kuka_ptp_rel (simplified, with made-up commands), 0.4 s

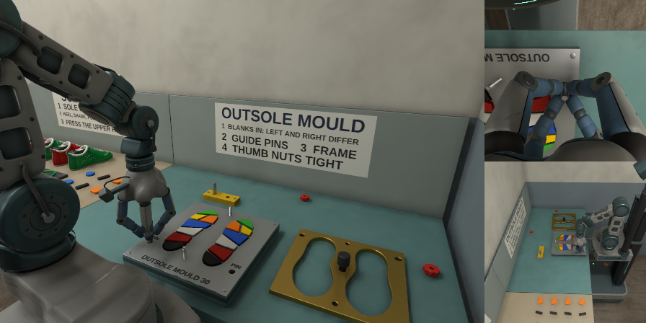R joints -84 89 -11 144 0 47 -50, 297 144 62, 0 0 -100, 71 70 0, 13, tips 0 -18 154, 16 0 154, 0 15 154, -16 0 155. Torso joints 517. Base. Camera -138 -315 450, 84 42 -34, 44 -90 0

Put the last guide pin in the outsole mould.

PTP_REL {A1 -0.06, A2 0.00, A3 -1.39, A4 -1.06, A5 0.00, A6 2.44, A7 0.05}
GRIP(28.1)
SET_thumb({thumb_x 0.0, thumb_y -5.6, thumb_z 2.4})
SET_index({index_x 6.0, index_y 0.0, index_z 2.2})
SET_middle({middle_x 0.0, middle_y 7.9, middle_z 2.8})
SET_ring({ring_x -5.8, ring_y 0.0, ring_z 2.2})
